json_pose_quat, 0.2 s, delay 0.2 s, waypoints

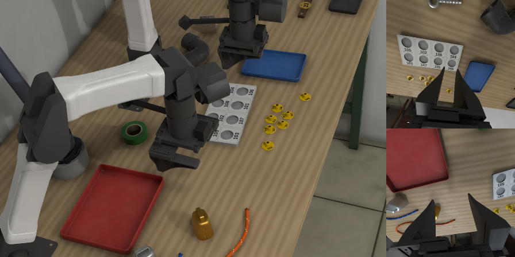R 269 9 107, -5 1 -100, 1 100 1, 75. L 288 314 111, -3 1 -100, -5 100 1, 26. Camera 763 -757 1083, -34 62 -71, 92 37 -12
{"right": {"position": [0.269, 0.009, 0.107], "rotation": [0.024, -0.002, -1.000, -0.006], "gripper": 0.075}, "left": {"position": [0.288, 0.314, 0.111], "rotation": [0.015, 0.027, -1.000, -0.006], "gripper": 0.026}}

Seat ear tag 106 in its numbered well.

{"left": {"position": [0.305, 0.313, 0.111], "rotation": [-0.014, -0.080, -0.996, 0.027], "gripper": 0.025}}
